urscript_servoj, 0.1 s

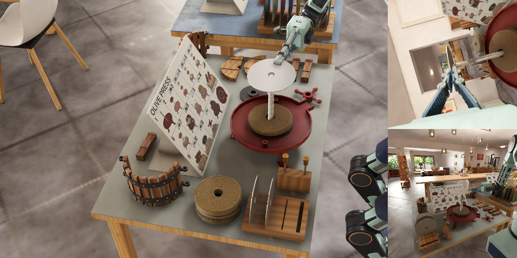R joints 37 43 -1 110 69 97 -65, 468 -14 298, 27 96 -7, -1 -7 -100, 2. Torso joints 317. Base. Camera 307 1280 1274, 25 -68 -69, -96 -26 -9
servoj([0.6423, 0.7432, -0.0246, 1.9225, 1.1992, 1.6938, -1.1423])
rq_move(251)
set_torso([0.317])
set_base([0.000, 0.000, 0.0000])

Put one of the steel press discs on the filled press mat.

servoj([0.6288, 0.7723, -0.0402, 1.9155, 1.2053, 1.7012, -1.1649])
rq_move(255)
